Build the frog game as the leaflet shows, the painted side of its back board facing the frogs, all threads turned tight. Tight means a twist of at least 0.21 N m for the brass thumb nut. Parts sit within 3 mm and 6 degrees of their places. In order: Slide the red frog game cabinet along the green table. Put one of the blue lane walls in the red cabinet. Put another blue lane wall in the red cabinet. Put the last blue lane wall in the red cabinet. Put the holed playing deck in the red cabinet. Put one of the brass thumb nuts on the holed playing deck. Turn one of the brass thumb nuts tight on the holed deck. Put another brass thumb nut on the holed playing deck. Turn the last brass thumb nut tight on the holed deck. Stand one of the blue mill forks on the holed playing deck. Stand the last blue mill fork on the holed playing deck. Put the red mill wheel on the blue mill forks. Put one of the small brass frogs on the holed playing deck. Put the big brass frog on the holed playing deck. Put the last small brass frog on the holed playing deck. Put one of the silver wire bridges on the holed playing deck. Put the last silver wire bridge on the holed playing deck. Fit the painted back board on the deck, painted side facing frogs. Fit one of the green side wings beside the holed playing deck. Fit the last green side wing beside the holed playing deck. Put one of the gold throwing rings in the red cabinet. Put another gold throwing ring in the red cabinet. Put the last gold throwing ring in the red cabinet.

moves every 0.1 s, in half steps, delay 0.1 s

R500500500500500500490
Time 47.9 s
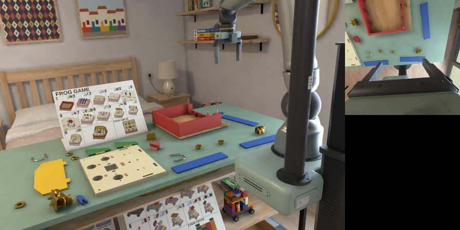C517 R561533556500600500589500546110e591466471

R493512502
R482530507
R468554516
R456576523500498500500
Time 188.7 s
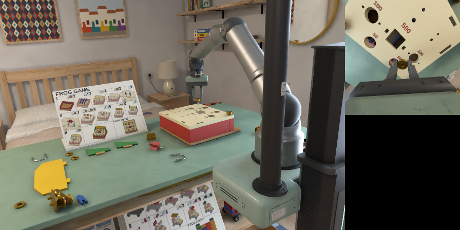C517 R530587604500600499402500520026e559507524

R504504582503510500500
R504508560500506500500
R502512531
R500518510
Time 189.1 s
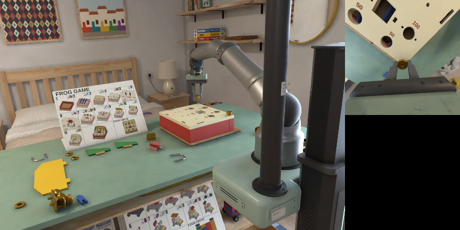C517 R531588619500600499403500526026e557528533

R500512500503502500500
R500506500
hold
hold
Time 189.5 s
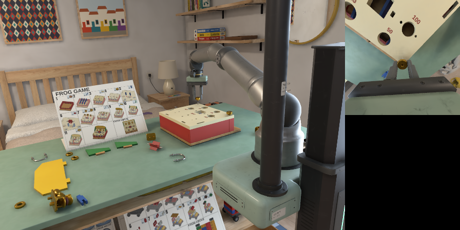C517 R531590620500600500404500527026e557527533

R500500500
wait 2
R500502500
R500508500500498500500
R502510501
R500510503
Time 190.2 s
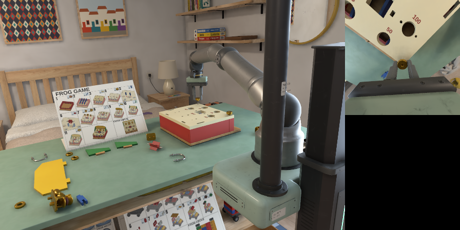C517 R531592620500600500403500526026e557528533

R500510503
R500512500
R501512498
R502512501
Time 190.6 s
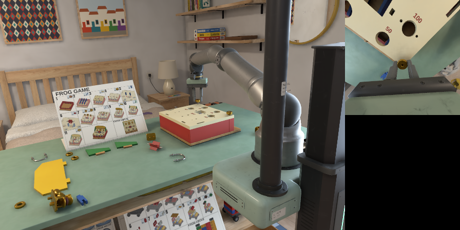C517 R531594620500600500403500526026e557528534

R499510502
R502510501
R502508501
hold
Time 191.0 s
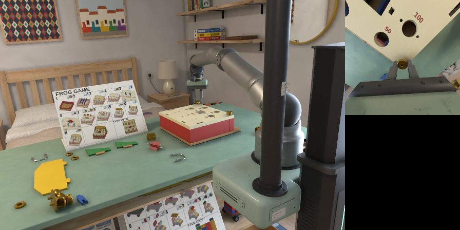C517 R531596620500600500403500526026e557529534

hold
R500504503500546500500
R500502503500592500500
R500502503500604500500
R500502503500606500500
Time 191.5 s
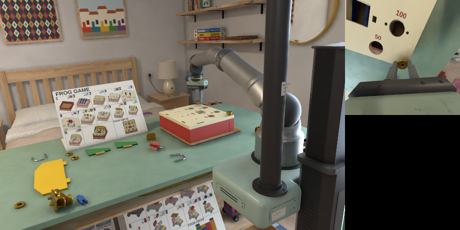C517 R531596620500600500430500572026e556529533

R500502503500608500500
R500502503500608500500
R500502503500608500500
R500502503500608500500
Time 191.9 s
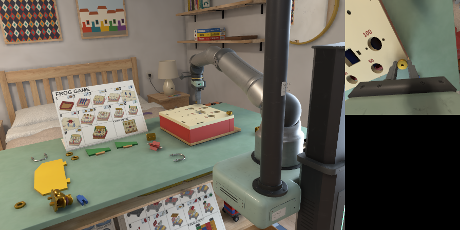C517 R531596620500600500505500600026e554528533

R500502503500606500500
R500502503500608500500
R499502504498608499500
R499502504498606499500
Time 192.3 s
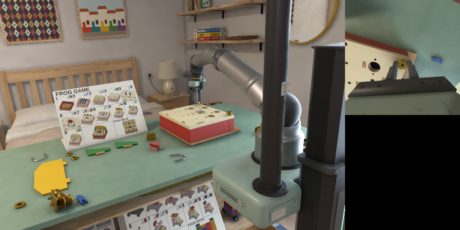C517 R531596620500600499576500565026e552529532

R499502504500608500500e485506497
R501502506503608500500
R501502506501608498500
R501502506501608498500
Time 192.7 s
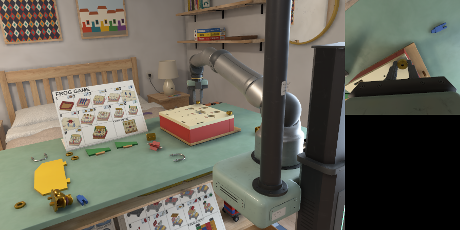C517 R531596620500600499599500489026e549530532

R502502504501608498500
R502502504503606500500
R502502504501606498500
R502502504501608498500
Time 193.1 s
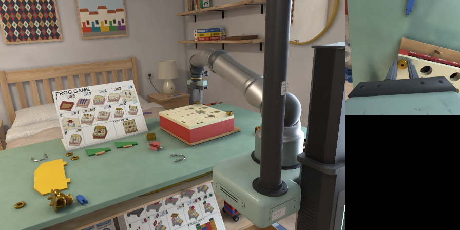C517 R531596620499600499560500420026e548530532

R502502504501608498500
R502502504501608498500
R502502504501608498500
R502502504501608498500
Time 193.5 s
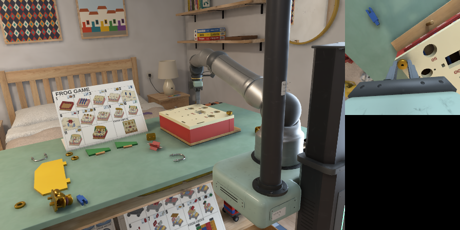C517 R531596620499600500482500402026e546531531

R502502504501608498500
R502502504500600500500
R502502504500562500500
hold
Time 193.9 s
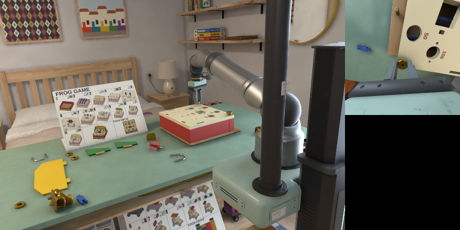C517 R531596620499600500425500434026e545532531

R502502504500504500500
hold
R500500500500500500500
hold
hold
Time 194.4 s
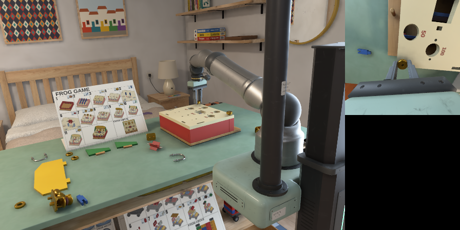C517 R531596620499600500424500435026e545531531

hold
R502500501500500500510
hold
hold
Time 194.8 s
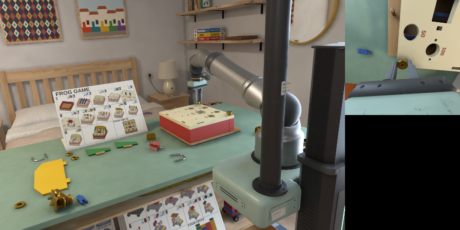C517 R531596620499600500424500435036e545531531

hold
R498500499500496500500
R500502500500464500500
R500502503500422500500
R500500503500400500500
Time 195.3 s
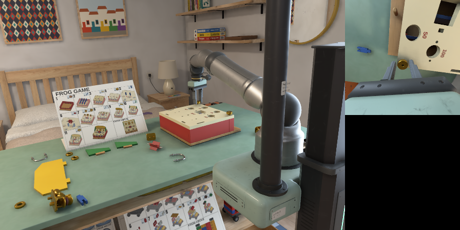C517 R531596620500600500439500421036e546532531

R500500500500394500500
R500500500500394500500
R500500500500394500500
R500500500500394500500
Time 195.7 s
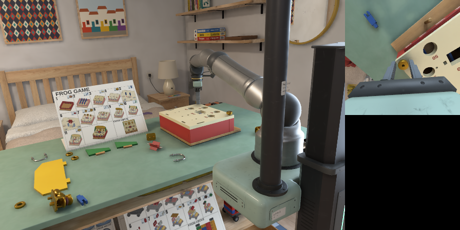C517 R531596620500600500515500401036e548531532

R501500498500396500500
R500500500500394500500
R500500500500394500500
R500500500500394500500
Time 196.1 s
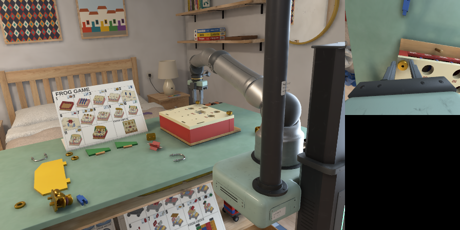C517 R531596620500600500582500443036e549530532

R500500500500394500500
R500500500500396500500
R500500500500396500500
R500500500500394500500
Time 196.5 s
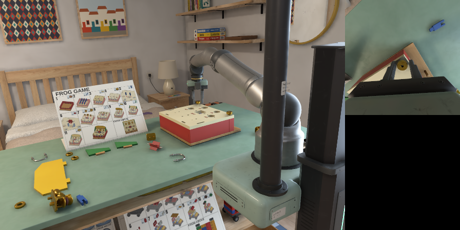C517 R531596620500600500598500521036e551529532

R500500500500394500500
R500500500500394500500
R500500500500394500500
R500500500500394500500
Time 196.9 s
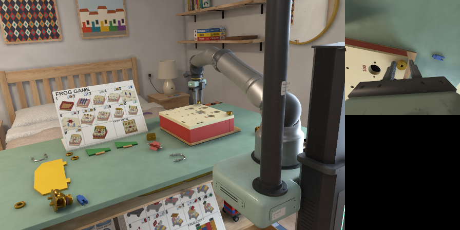C517 R531596620500600500552500586036e554529533

R500500500500394500500
R500500500500394500500
R500500500500396500500
R500500500500396500500e502500501
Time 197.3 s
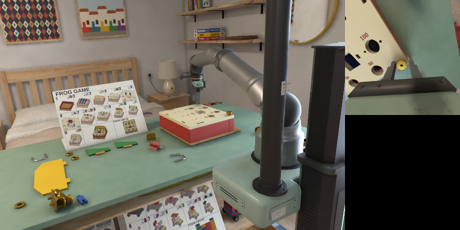C517 R531596620500600500473500596036e556529534

R500500500500394500500
R498500499500394500500
R502500501500398500500
R500500500500430500500
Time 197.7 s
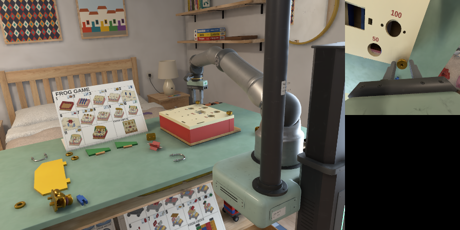C517 R531596620500600500412500547036e557529534

R500500500500474500500
R500500500
R500502500500500500479
hold
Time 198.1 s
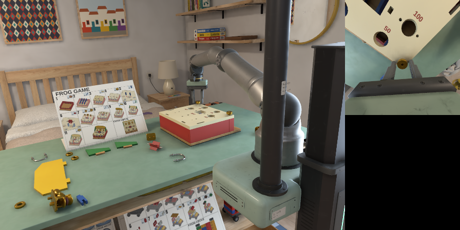C517 R531596620500600500404500527036e557529534

hold
hold
R500500500500504500500
R500500500500536500500
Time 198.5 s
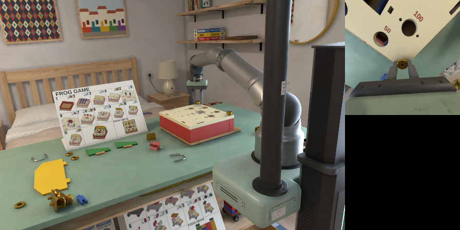C517 R531596620500600500404500528027e557529534

R500500500500580500500
R500500500500602500500
R500500500500604500500
R499500502500604500500
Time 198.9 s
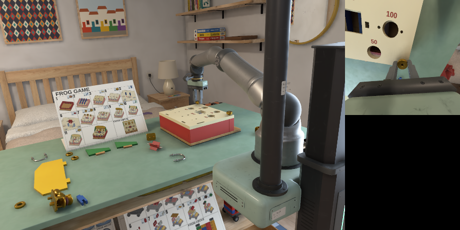C517 R531596620500600500444500583027e556529534

R499500502500606500500
R499500502500606500500
R498500503501606498500
R498500503501606498500
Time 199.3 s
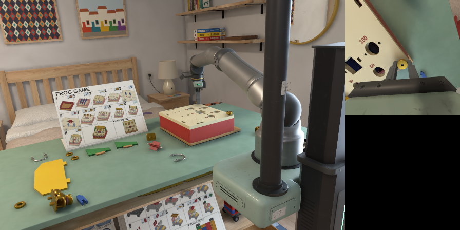C517 R531596620500600499522501598027e554529533

R496500505500606500500
R498500506502606501500
R498500506502606501500
R498500506503606500500
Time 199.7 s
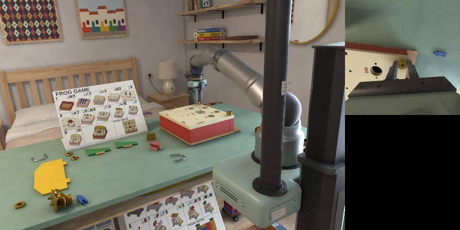C517 R531596619500600499586501551026e552529532

R500500507503606500500
R500500507501606498500
R501500506501606498500
R501500506503606500500
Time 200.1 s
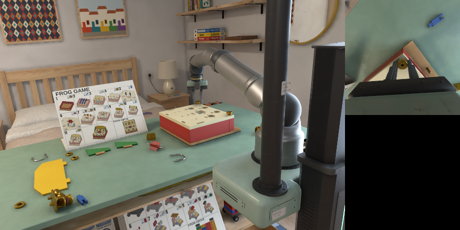C517 R531597619500600499596500472026e550530532

R502500507503606500500
R502500507501606498500
R504500505501606498500
R504500505501606498500
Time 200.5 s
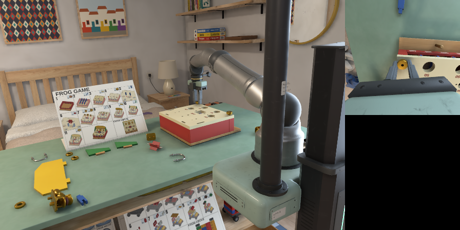C517 R531597620499600499545499411026e548530532

R504500505501606498500
R504500505501606498500e485508497
R505500504500606497500
R505500504500606497500
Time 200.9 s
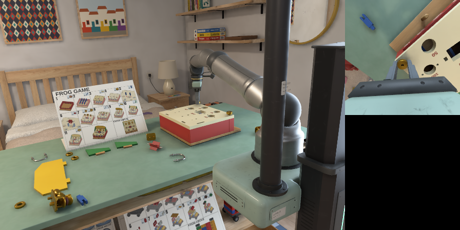C517 R531597620499600499466499406026e546531531

R503500502501604498500
R503500502501570498500
hold
R503500502501504498500
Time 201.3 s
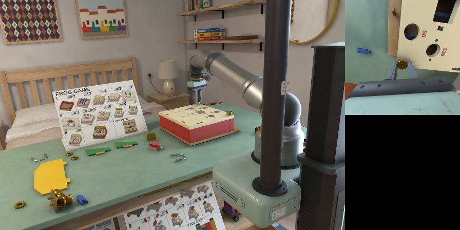C517 R531597620499600500424499435026e545532531

hold
R503500502500500500510
hold
R502500501500496497500
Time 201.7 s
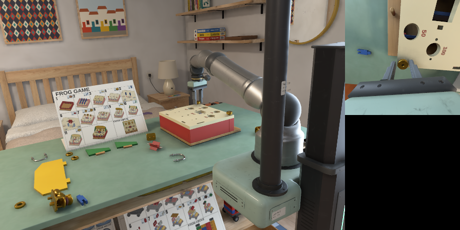C517 R531597620499600500423499436036e545532531

R498500499501462498500
R500502500500420500500
R500500500500400500500
R500500500500394500500
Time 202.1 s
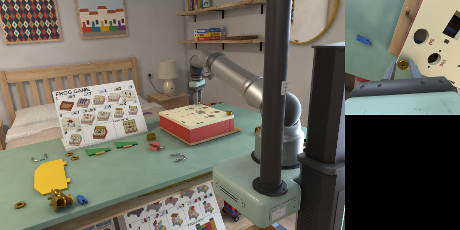C517 R531597620500600500464500407036e546532531

R500498500500394500500
R500500500500394500500
R500500500500394500500
R501500498500394500500
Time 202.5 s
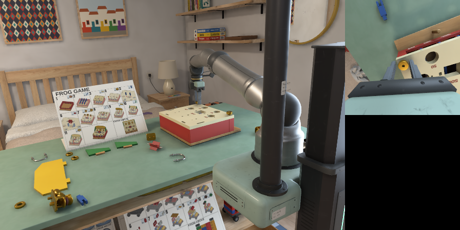C517 R531597620500600500544500410036e548530532

R500500500500396500500
R500500500500396500500
R500500500500394500500
R500500500500394500500
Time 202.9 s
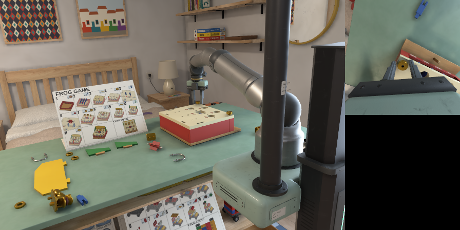C517 R531597620500600500596500470036e550529532

R500500500500394500500
R501500498500394500500
R500500500500394500500
R500500500500394500500
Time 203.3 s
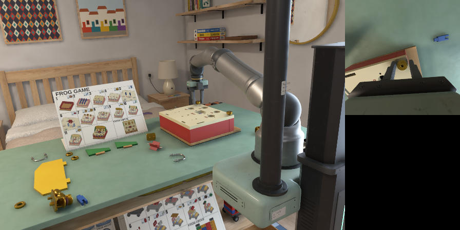C517 R531597620500600500587500549036e552529532

R500500500500394500500
R500500500500394500500e502504501
R500500500500394500500
R500502500500394500500
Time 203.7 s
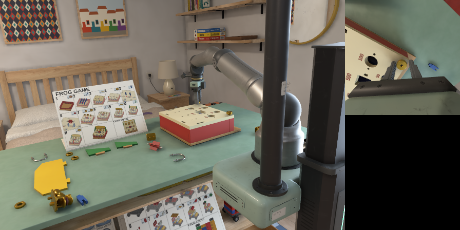C517 R531597620500600500523500597036e553529533

R502500501500396500500
R500500500500396500500
R498500499500394500500
R500498500502394501500
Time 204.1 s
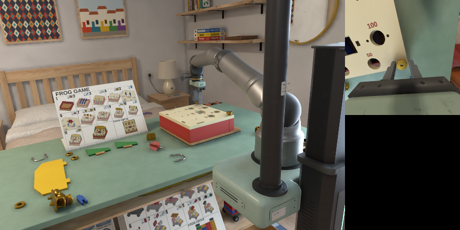C517 R531597620500600499445500584036e555530534

R502500501502394501500
R500500500500398500500
R498500499500432500500
R500500500500474500500
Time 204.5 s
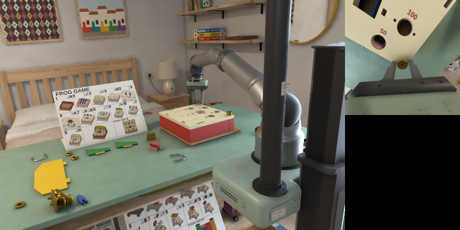C517 R531597620500600500404500529036e557529534

hold
R500502500500500500479
hold
hold
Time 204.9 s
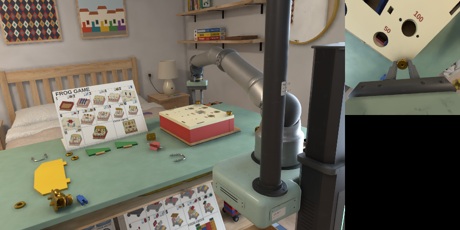C517 R531597620500600500404500527027e557529534

hold
R500500500500504500500
R500500500500536500500
R500500500500580500500
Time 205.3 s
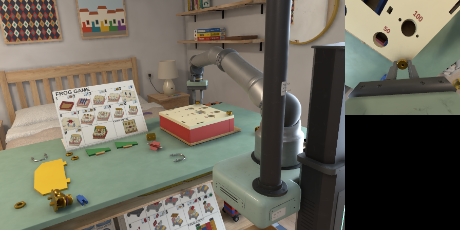C517 R531597620500600500408500538027e557529534

R500500500500602500500
R499500502500604500500
R499500502500604500500
R499500502500606500500
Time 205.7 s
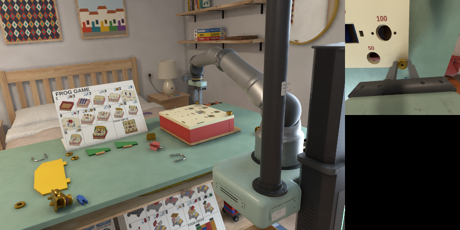C517 R531597620500600500462500593027e555529533

R499500502500606500500
R498500503500606500500
R498500503500606500500
R499500504500606500500
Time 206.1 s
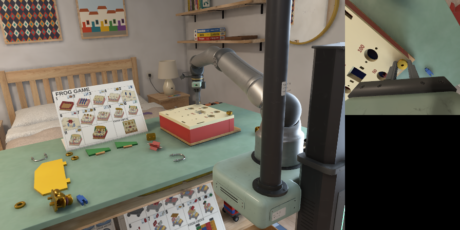C517 R531597620500600500542500591027e553528533

R499500504500606500500
R499500504500606500500
R498500506500606500500
R501500506501606498500
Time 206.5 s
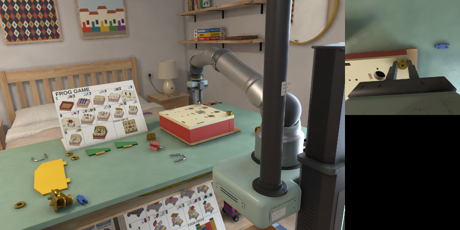C517 R531597620500600499595501532027e551530532

R501500506501606498500
R501500506501604498500
R501500506501606498500
R501500506503606500500
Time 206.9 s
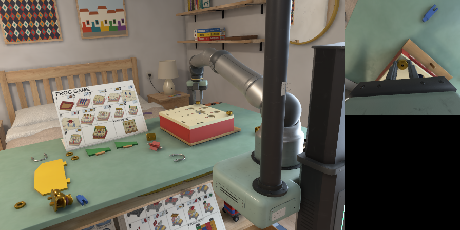C517 R531597620500600499588500453026e550530532

R502500504501606498500
R502500504501606498500
R502500504501606498500
R502500504501606498500e484506498
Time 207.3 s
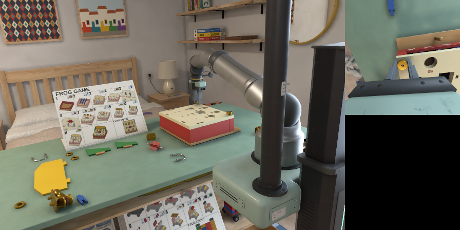C517 R531597620499600499526500403026e548530532

R502500504501606498500
R502500504500606497500
R502500504500606497500
R502500504501602498500
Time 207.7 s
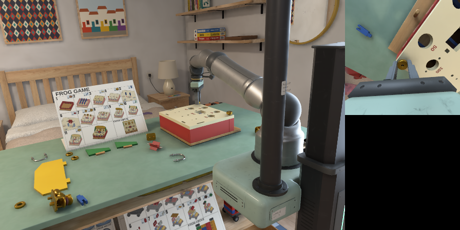C517 R531597620500600499447499415026e545532531

R503500502500570500500
hold
R503500502501504498500
hold
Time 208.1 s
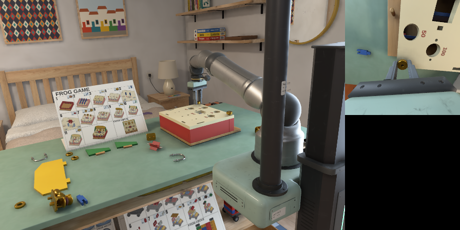C517 R531597620500600499424499435026e545532531

R503500502500500500510
hold
R499500502501496498500
R497500500501462498500
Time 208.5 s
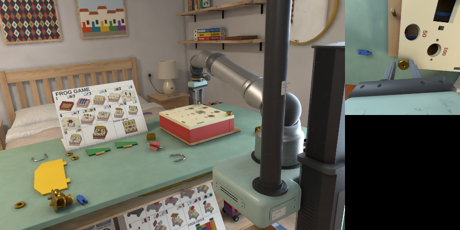C517 R531597620500600500424500435036e545532531

R500500500500420500500
R502500501500400500500
R500500500500394500500
R500500500499394502500
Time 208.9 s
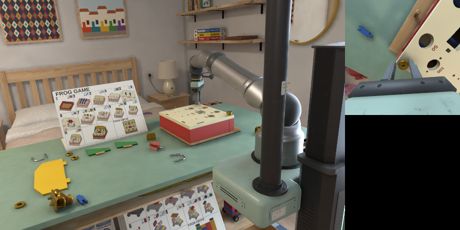C517 R531597620500600500484500401036e546531531

R501500498499394502500
R498500499500394500500
R498500499500394500500
R502500501500394500500
